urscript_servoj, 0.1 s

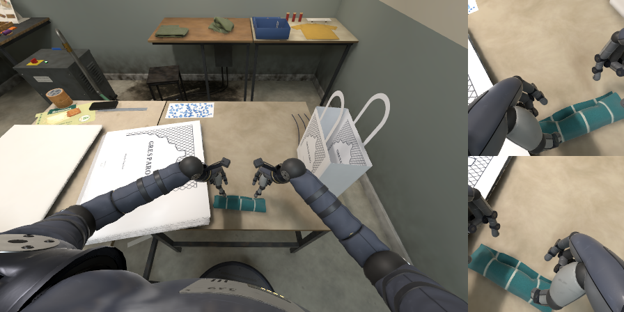R joints 26 20 -48 95 37 -72 45, 461 -7 93, -38 31 -87, 92 21 -33, 33, tips 15 14 125, 15 80 125, 7 43 74, -9 40 66, -21 40 59. L joints 20 39 -48 109 35 -66 68, 440 115 92, -25 -42 -87, -94 -11 33, 33, tips 15 -14 125, 15 -80 125, 6 -44 75, -10 -41 66, -21 -39 59. Torso joints 798. Base. Camera 123 14 742, 59 12 -80, 19 -98 0
servoj([0.4590, 0.3467, -0.8349, 1.6640, 0.6410, -1.2582, 0.7911]) # right
rq_move(168) # right
set_thumb([0.015, 0.014, 0.125]) # right
set_index([0.015, 0.080, 0.125]) # right
set_middle([0.007, 0.043, 0.074]) # right
set_ring([-0.009, 0.040, 0.066]) # right
set_little([-0.021, 0.040, 0.059]) # right
servoj([0.3464, 0.6857, -0.8338, 1.9057, 0.6062, -1.1505, 1.1785]) # left
rq_move(167) # left
set_thumb([0.015, -0.014, 0.125]) # left
set_index([0.015, -0.080, 0.125]) # left
set_middle([0.006, -0.044, 0.075]) # left
set_ring([-0.010, -0.041, 0.066]) # left
set_little([-0.021, -0.039, 0.059]) # left
set_torso([0.798])
set_base([0.000, 0.000, 0.0000])

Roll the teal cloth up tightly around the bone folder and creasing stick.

servoj([0.2939, 0.3979, -0.8448, 1.7994, 0.4013, -1.0661, 0.8729]) # right
rq_move(153) # right
set_thumb([0.015, 0.010, 0.124]) # right
set_index([0.015, 0.083, 0.125]) # right
set_middle([0.006, 0.043, 0.073]) # right
set_ring([-0.010, 0.040, 0.066]) # right
servoj([0.1877, 0.6865, -0.8438, 1.9863, 0.2696, -1.0004, 1.2742]) # left
rq_move(154) # left
set_thumb([0.015, -0.010, 0.125]) # left
set_index([0.015, -0.083, 0.125]) # left
set_little([-0.022, -0.039, 0.059]) # left
set_base([0.000, 0.000, -0.0002])
